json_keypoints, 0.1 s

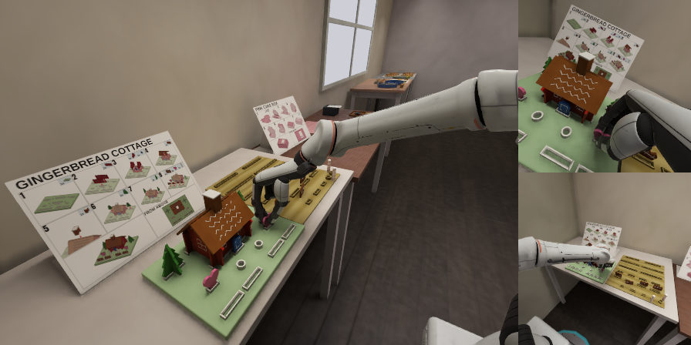R 621 -63 46, 3 20 -98, 100 2 4, 1, tips 21 55 176, 34 78 178, 9 77 178, -14 61 80, -31 59 72. Base. Camera 316 404 482, 51 -73 -46, -83 -55 -5
{"arm": {"points": [616.9, -87.5, 163.5, 610.0, -63.2, 45.7, 631.4, -62.8, 46.4], "thumb": [21.4, 54.7, 176.3], "index": [33.8, 77.8, 177.8], "middle": [9.4, 77.0, 177.9], "ring": [-14.3, 60.9, 79.7], "little": [-31.0, 59.2, 72.2]}, "base": [0.0, 0.0, 0.000]}

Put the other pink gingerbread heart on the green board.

{"arm": {"points": [616.9, -87.0, 163.2, 610.6, -62.8, 45.4, 630.5, -62.5, 46.1], "thumb": [21.9, 56.7, 175.8], "index": [33.3, 76.3, 177.3], "middle": [9.4, 75.5, 177.4], "ring": [-14.5, 61.3, 79.3], "little": [-30.2, 58.7, 72.7]}, "base": [0.2, -0.1, 0.000]}
